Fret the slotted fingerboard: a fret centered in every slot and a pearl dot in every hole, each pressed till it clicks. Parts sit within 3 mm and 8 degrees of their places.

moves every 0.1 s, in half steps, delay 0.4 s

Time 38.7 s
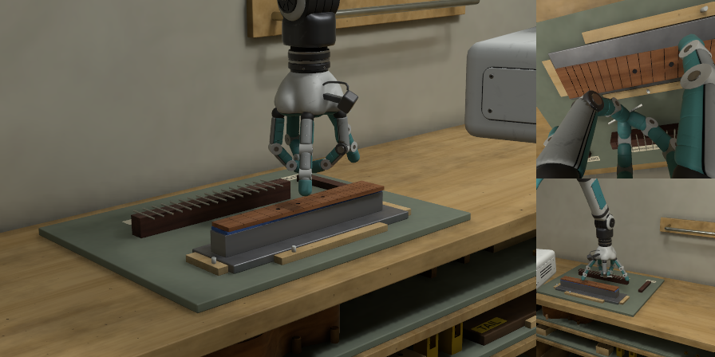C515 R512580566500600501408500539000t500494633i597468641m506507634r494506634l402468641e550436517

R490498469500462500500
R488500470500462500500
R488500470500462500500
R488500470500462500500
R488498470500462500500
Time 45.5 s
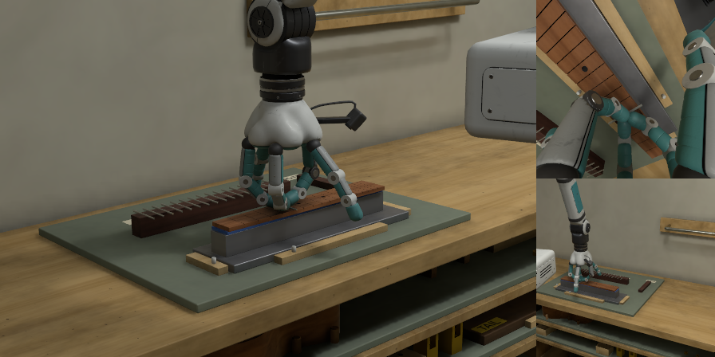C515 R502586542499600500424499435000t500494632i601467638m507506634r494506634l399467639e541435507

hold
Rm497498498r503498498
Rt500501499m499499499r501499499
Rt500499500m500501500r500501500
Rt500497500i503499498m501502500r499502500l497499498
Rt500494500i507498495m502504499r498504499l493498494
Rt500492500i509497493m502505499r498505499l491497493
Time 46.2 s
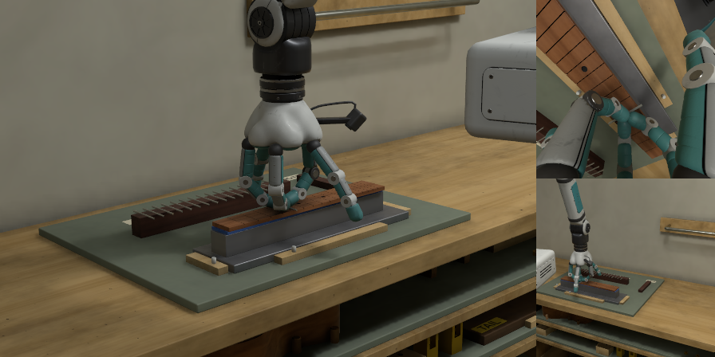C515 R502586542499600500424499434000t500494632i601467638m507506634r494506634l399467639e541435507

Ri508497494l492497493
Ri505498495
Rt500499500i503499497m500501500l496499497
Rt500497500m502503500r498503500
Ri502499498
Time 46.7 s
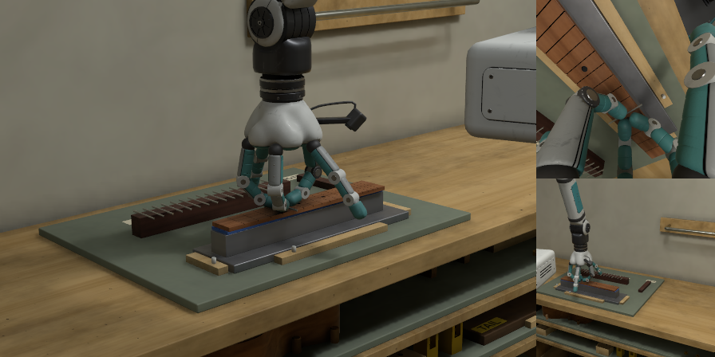C515 R502586542499600500424499434010t500487632i608465633m508510633r492510633l392465633e541435507

hold
hold
Ri504499496
hold
hold
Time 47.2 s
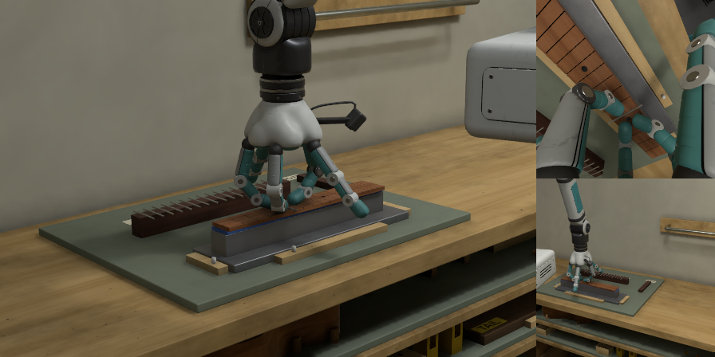C515 R502586542499600500424499434019t500483633i609464632m511514633r489514633l387464629e541435507

R503494501t500497500m501503500r499503500
R503490501t500493500i503499497m504505500r497506500
R502484499t500490500m505508500r495508500
R502478499t500499500m500501500r499501500
R502472499t500499500i504499496m501501500r499501500
R504470502501500497500t500498500m502502500r498502500
R504478518504500495500t500492500m505506500r495506500
R504486537506500491500t500490503i503499497m506509503r494509503
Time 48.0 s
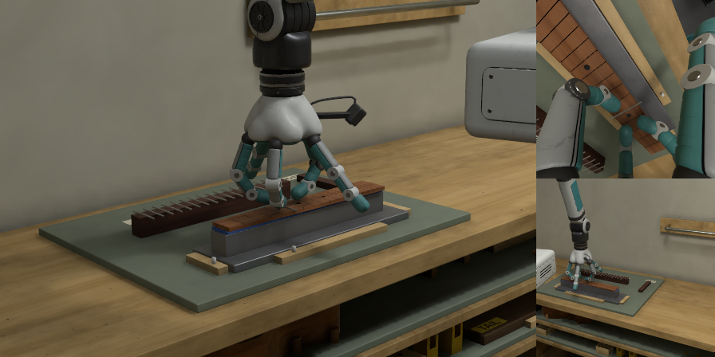C515 R502584542499600500424499434033t500475633i610464632m514520633r486520633l387464629e541434507

R505490558510500487500t500490506m507510507r493510507
R506490571516500483500t500489511m505507509r495508509
R506490583518502480500t500488512m505506509r495507509
R505488593520502479500t500488508m507510508r493510508
R507488599521500477500t500489503m508511505r492510505
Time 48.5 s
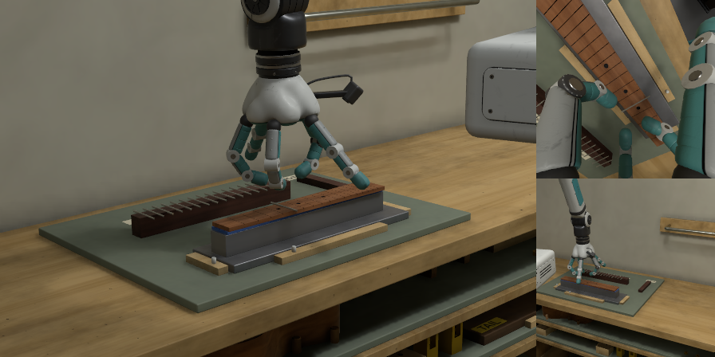C515 R503578547504600503425506434047t500468634i611464631m518525634r482525634l387464629e543432505

R507488599520500476500t500489500m508511502r492511502
R506488597520500476500t500489500m508510501r492510501
R504492594521500477500t500490500m507509500r493509500
R503500585520500479500t500493500
R504508575517500482500
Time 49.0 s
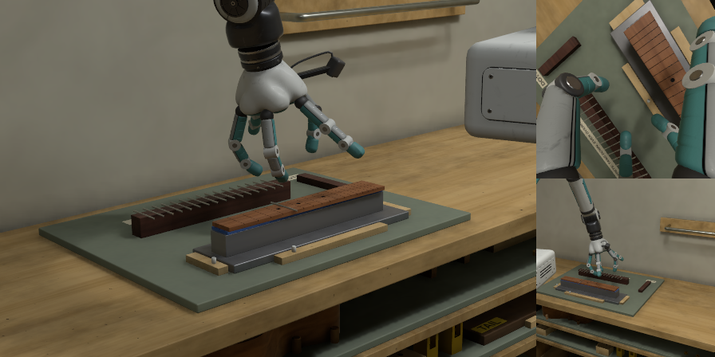C515 R504576572524595520428531438082t500451647i612464630m529539646r472539646l387464629e540439511

R502518560515500486500
R503526543512500488500
R502526522
R502520508t500499500m501501500r499501500
R503510501t500498500m501502500r499502500
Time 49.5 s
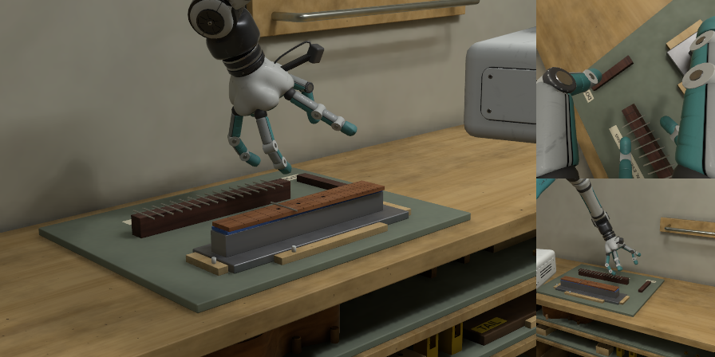C515 R505575596541585534436553445106t500439647i612464630m536549647r464549647l387464629e534454519

hold
R501500497t500499500
hold
hold
hold
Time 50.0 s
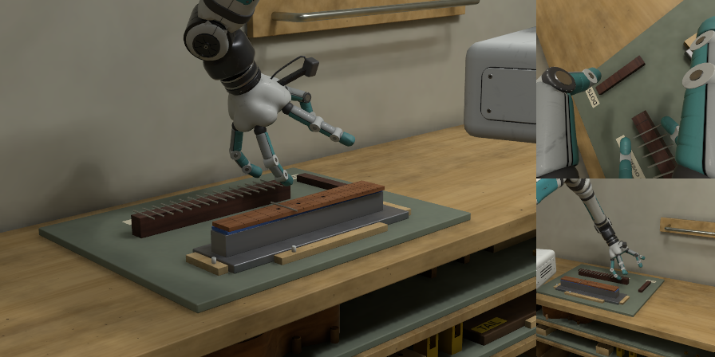C515 R506581600544581537438558447109t500437647i612464630m537550647r463550647l387464629e532463522

R503502501498500504500
R503508501496500505500
R504508500
R502508499498500501500t500502500i501500499m499499500r501499500
R502506499496500505500t500503500m498498500r502498500
R503504501494500509500t500510500i499500501m495493500r505493500l502500502
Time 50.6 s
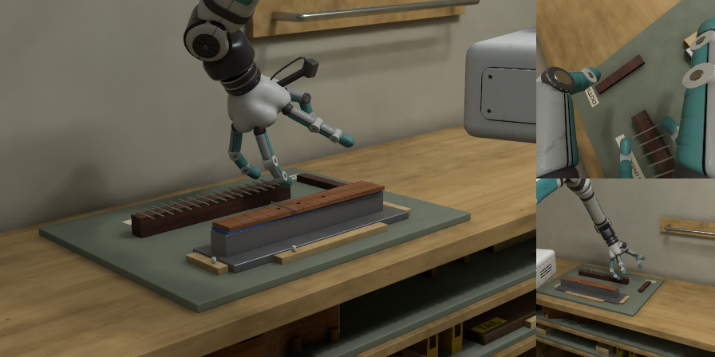C515 R505581600544582537437557447110t500437647i612464630m537551647r463551647l387464629e532463522

R504504500492500510500t500502500i502499498m499498500r501498500l500499500
R504506500492500510500t500504500i502499498m497496500r503496500
R503506501495500508500t500498500m500501500r500501500l499500499
R502504499
Rm500501500r500501500
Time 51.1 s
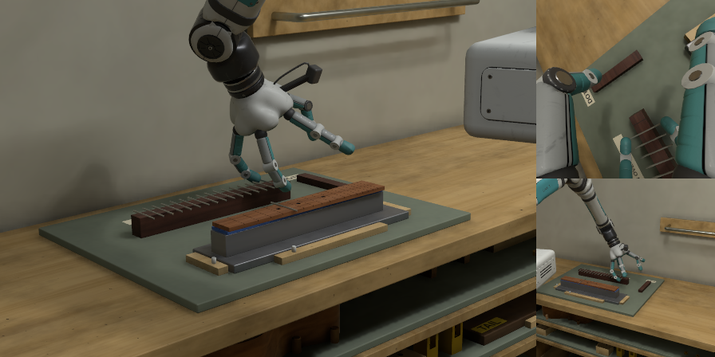C515 R505584600540585534435552445104t500440647i611464631m535549647r465549647l387464630e533463523

hold
Rl498499498
hold
hold
R502496499l499500499
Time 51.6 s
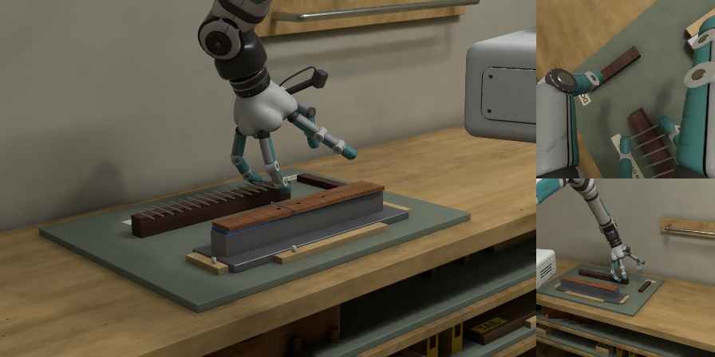C515 R506585600536588530433547443101t500442647i613463629m534547647r465547647l389464631e535463524

R502494499
R502490499
R502486499
Rl498499498
hold
hold
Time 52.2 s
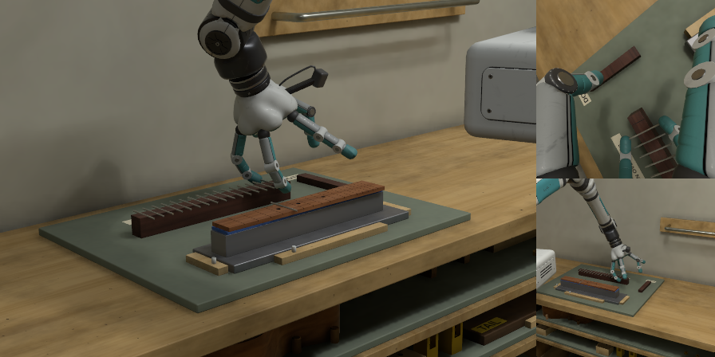C515 R506585600536588530433547443101t500442647i613463629m534547647r465547647l388464630e535462524

R512478493l499500499
R522460486
R531458478
R539468471
R544476468
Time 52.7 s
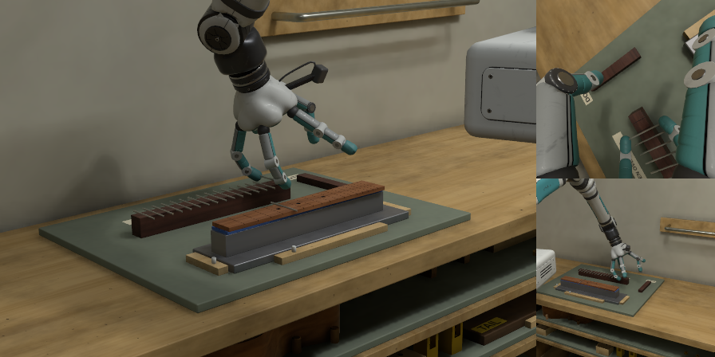C515 R506584600536588530433547443101t500442647i613463629m535547647r465547647l387463629e535461524

R550484467
R554492462
R556496461
R556498461
R556498461
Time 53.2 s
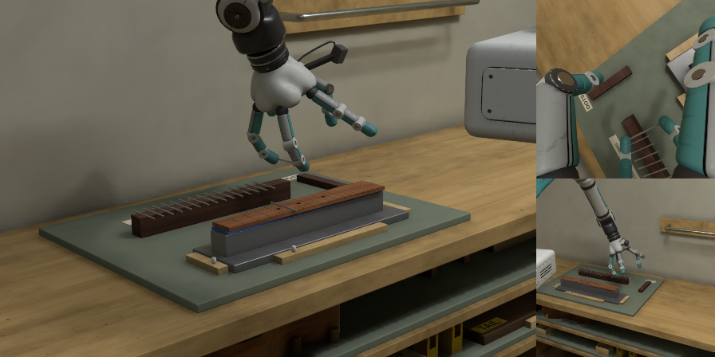C515 R514575594536588531433547443101t500442647i613463629m535547647r465547647l387463629e540448520

R554500462
R551500464
R546500467
R541502470
R533506477
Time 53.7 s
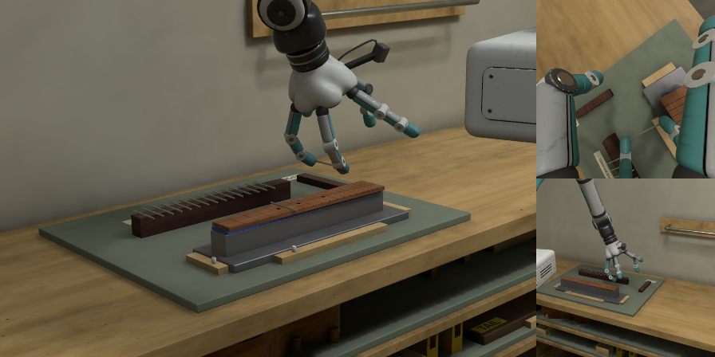C515 R528574584536588531433547443101t500442647i613463629m535547647r465547647l387463629e546438516

R526508482
R515512491
R505514497
R502510499
hold
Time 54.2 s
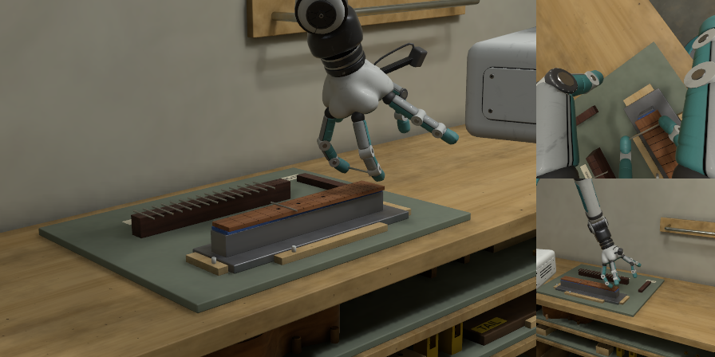C515 R539575576536588531433547443101t500442647i613463629m535547647r466547647l387463629e550433514

hold
hold
R499504498
R498508497
R498508497
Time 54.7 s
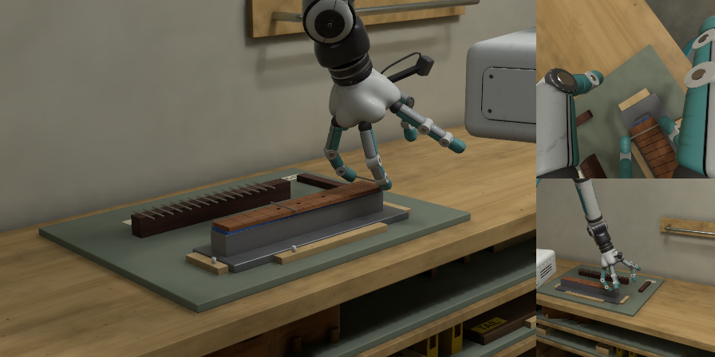C515 R541578575536588530433547443101t500442647i613463629m535547647r466547647l387463629e550434515

R499504498t500498500m501501500r499501500
R502502499t500495500m503504500r497504500
hold
Rr498503500
hold
R502494499
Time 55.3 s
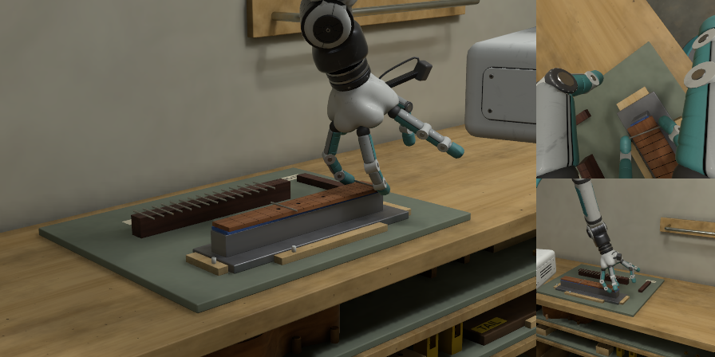C515 R541579574536588530433547443101t500442647i613463629m535547647r465547647l387463629e549435516

R502492499
R502486499
R498482501
R486480508502502499500
R471480518
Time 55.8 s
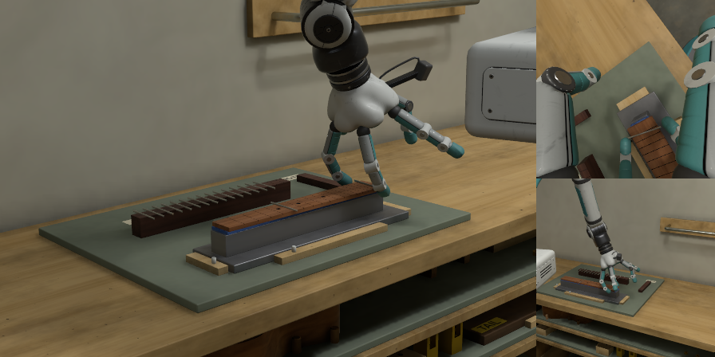C515 R541579574536588530433547443110t500437647i613463629m537551647r463551647l387463629e549435515

R454482528502500496500
R444486535504500495500
R432492539504500495500
R428496544504500495500
R425496546506498494500
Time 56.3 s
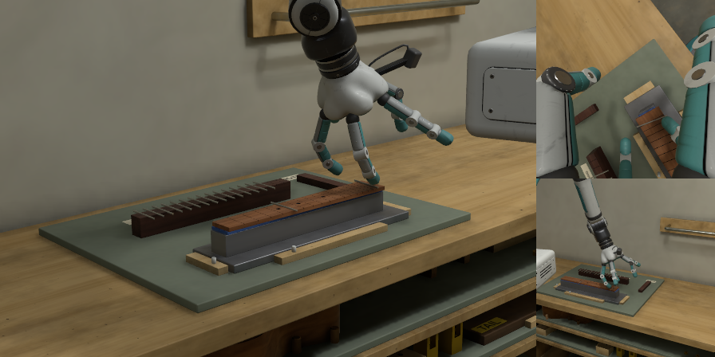C515 R536575577537588531433548444110t500437647i613463629m537551647r463551647l387463629e549434514

R427498545506498494500
R431502540504500495500
R438510536505500497500
R449524531505500497500
R463532523
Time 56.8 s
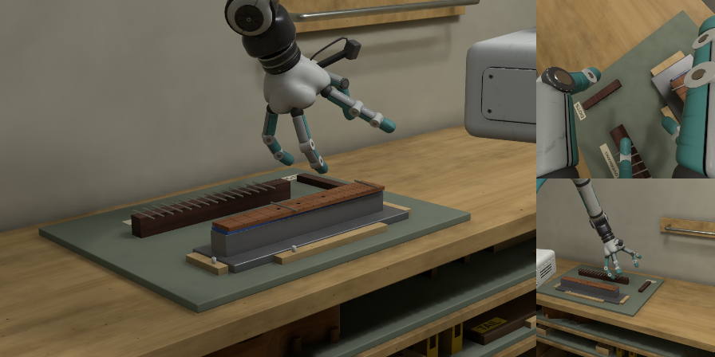C515 R517573589542584535436554446110t500437647i613463629m537551647r463551647l387463629e540444516

R481530512
R497520502
R504510500
hold
hold
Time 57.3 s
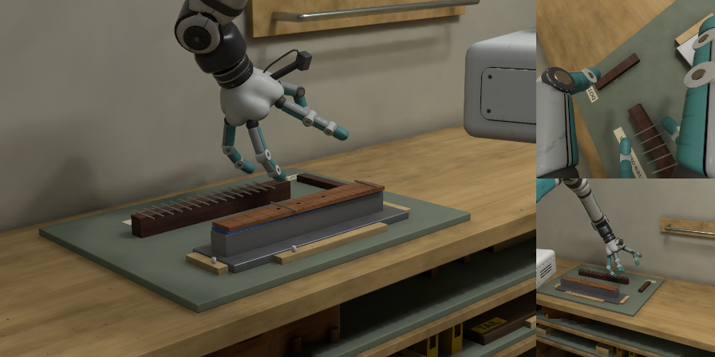C515 R502579598545582536438558447110t500437647i613463629m537551647r463551647l387463629e531461520

hold
R502502499
R502506499
R503508501
R503506501t500502500m499499500r501499500
R503504501498498504500t500504500m498498500r502498500l501500501
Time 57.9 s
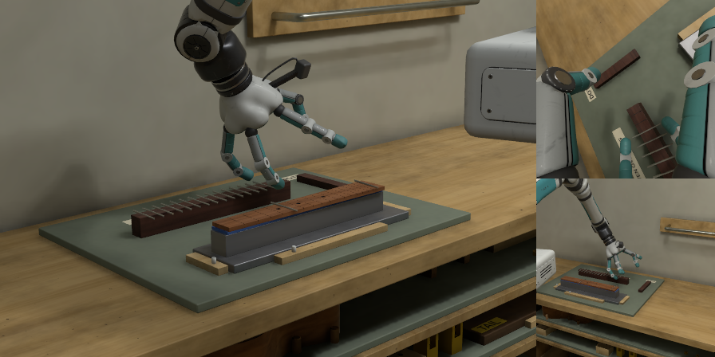C515 R502581598544582537437558447110t500437647i613463629m537551647r463551647l387463629e530463520

R502504499494498509500t500510500i498501502m495493500r505493500l504501503
R504504500492500510500t500502500i500500499m499498500r501498500l501500500
R504506500492500510500t500504500i500500499m497496500r503496500
R503506501495500508500t500498500m500501500r500501500l497499498
R502504499498500504500l499500499
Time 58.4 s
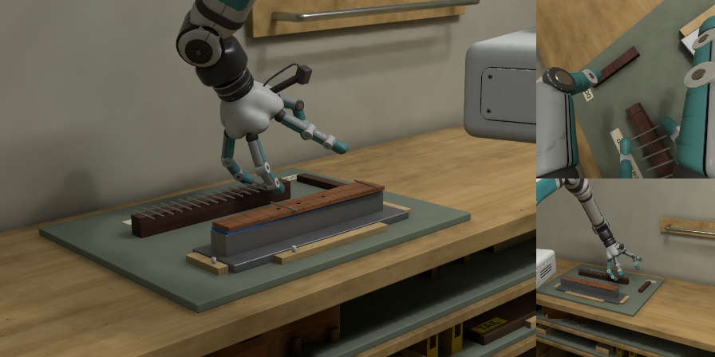C515 R502583598543582536437557447108t500439647i613463629m537551647r464550647l387463629e530464521

R502502499t500498500i501500500m500501500l499500500
Ri500500501
Ri500500501
R503494498
R503488498
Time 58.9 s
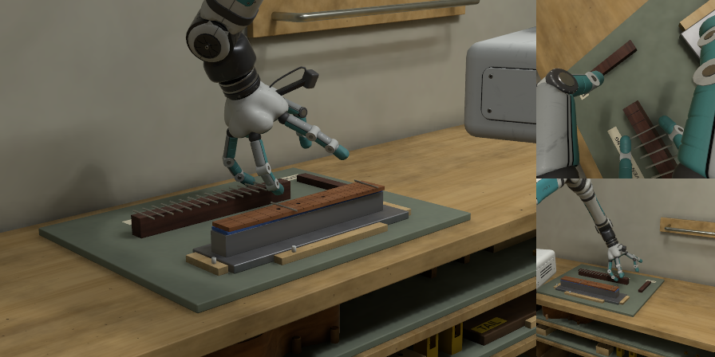C515 R502585598537587532434549444100t500442647i612464629m534547647r466547647l388464629e532463522

R503482498
R510470494
R519460486
R531460478
R537468473
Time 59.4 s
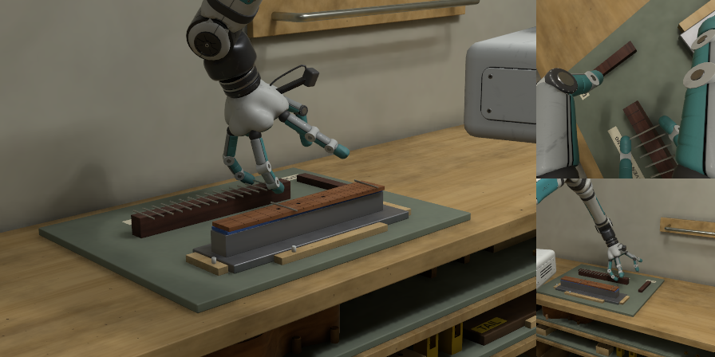C515 R503584598537587532434549444101t500442647i612464630m535547647r466547647l387463629e533462522

R544476468
R549484465
R552492463
R553496460
R555498459
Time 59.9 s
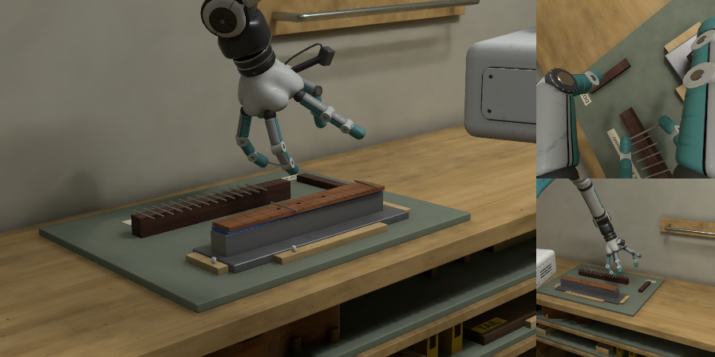C515 R509575593537587532434549444101t500442647i612464630m535547647r466547647l387464629e536451519

R555498459
R553500460
R550500462
R546500467
R541502470
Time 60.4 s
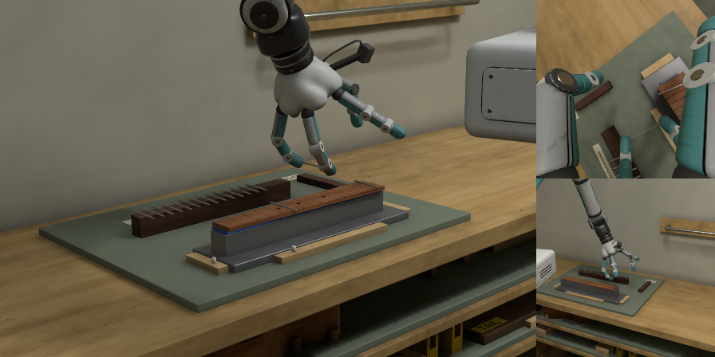C515 R523574582537587532434549444101t500442647i612464630m535547647r466548647l387464629e542440515

R532504476
R525508483
R513512490
R505516497
R502510499
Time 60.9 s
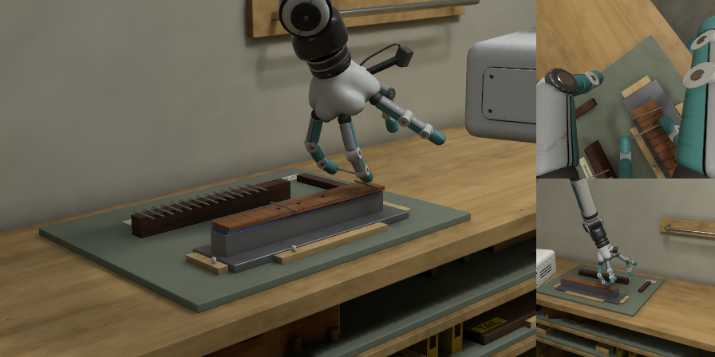C515 R534574574537587532434549444101t500442647i612464630m535547647r466548647l387464629e547434512

hold
hold
R501504497
R498508497
R498508497
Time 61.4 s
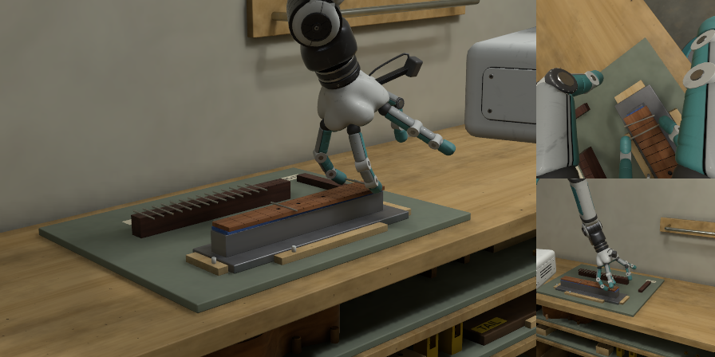C515 R537577572538587532434549444101t500442647i612464630m535547647r466548647l387464629e547434513

R500504500
hold
R502500499500502500500
hold
hold
hold
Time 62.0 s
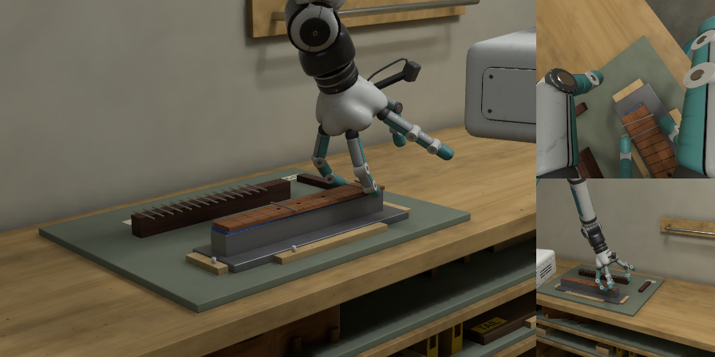C515 R537579571538587532434549444101t500442647i612464630m535547647r466548647l387464629e546436513

Rt500497500m501502500r499502500
Rt500495500m503504500r497503500
Rm503504500
Rr498502500
Rm500501500
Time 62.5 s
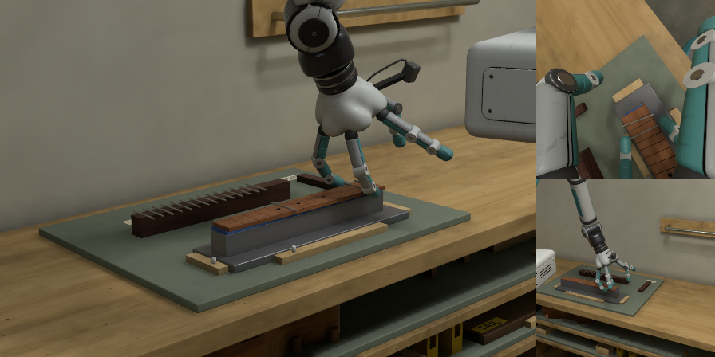C515 R537579571538587531433549444101t500442647i612464630m535548647r466548647l387464629e546436514

R503494501
R503490501
R503486498
R502484499
R502488499
hold
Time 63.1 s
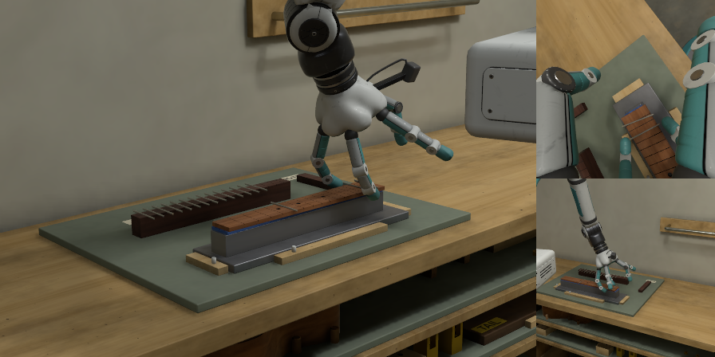C515 R537579571538587531433549444110t500437647i612464630m537551647r463550647l387464629e546436513

hold
R508498505504506495500
R517496508506512491500
R520494509508514490500
R520494509508514490500
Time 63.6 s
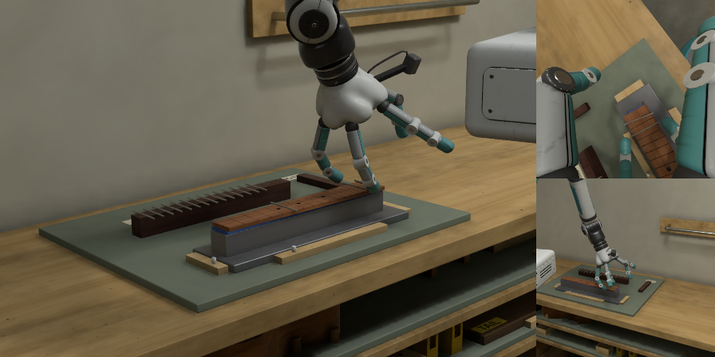C515 R537576571538587531433549444110t500437647i612464630m537552647r463550647l387464629e547434512

R512496504505508492500
R506498501
hold
hold
R502502499
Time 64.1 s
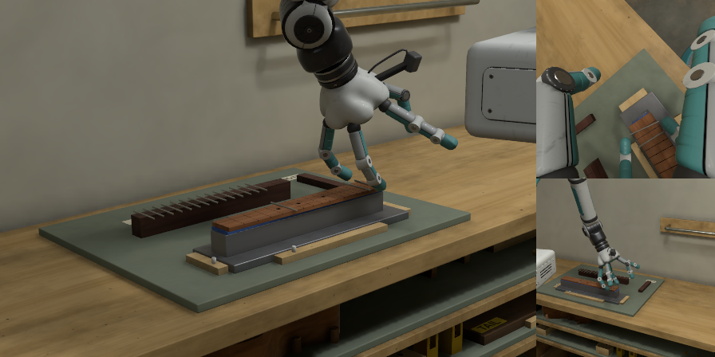C515 R540576573546583532432556452110t500437647i612464630m537552647r463550647l387464629e546436514

R502506499
R502508499
R503508501t500502500m499498500r501499500
R503506501499500506500t500503500r502498500
R503504501496500509500t500509500i499500501m495493500r505493500l502500502
R503504498493500511500t500502500i501499499m499498500r502498500l500499500
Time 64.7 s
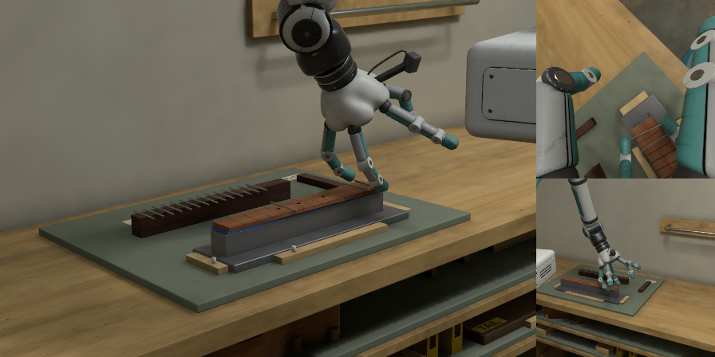C515 R541576573548581532432558455110t500437647i612464630m537552647r463550647l387464629e545437514

R503504498492500510500t500504500i501500499m497496500r503496500l501500500
R503502501495500508500t500499500m499500500r500501500l499500499
Rt500499500i501500499m499500500
Rm500501500l496499496
Rr500502500l497499497
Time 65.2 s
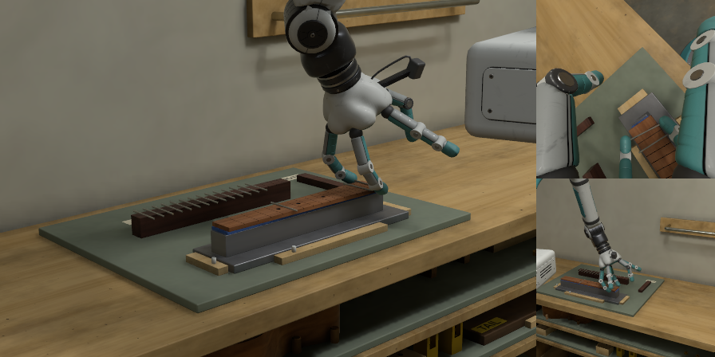C515 R541578573544585529429553453099t500443647i611464630m534547647r466546647l388463630e546437515

hold
Rr500501500
R502494499
R502492499
R502490499
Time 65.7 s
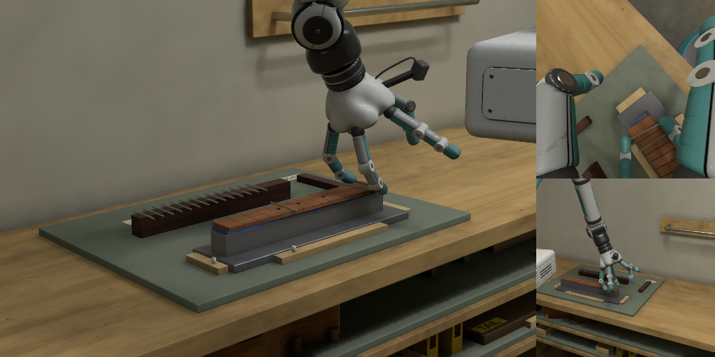C515 R541579573541587528428550452101t500442647i613464629m535547647r466547647l389464631e548437516

R502492499
R502494499
hold
hold
R501500502500494500500
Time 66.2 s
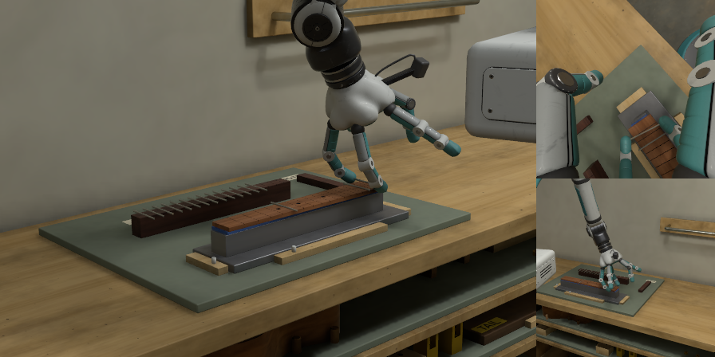C515 R541578573541587528428550452102t500442647i613464629m535548647r466548647l389464631e548436515

R502500503500488500500
R503500505500486500500
R505500504500486500500
R504500502500490500500
hold
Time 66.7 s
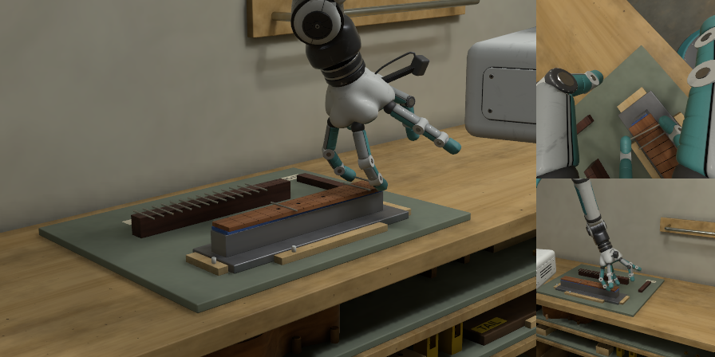C515 R541577574541587528429550451102t500442647i613464629m535548647r466548647l389464631e548435515

hold
R499500498500502500500
R499502498
R501504497500502500500
R502506499
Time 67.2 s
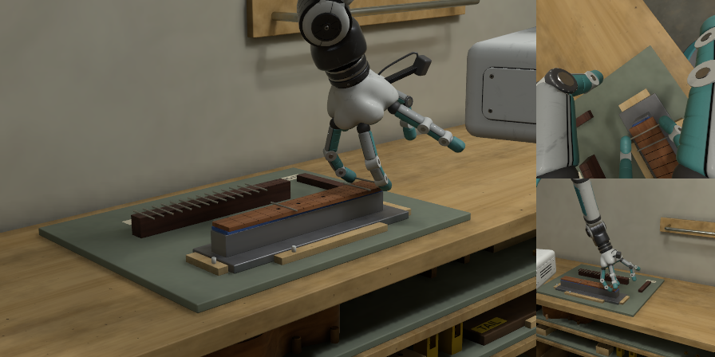C515 R541578575538587532434550444102t500442647i613464629m535548647r466548647l389464631e549435515

hold
hold
hold
Rt500499500r499500500
Rt500495500m502503500r497503500
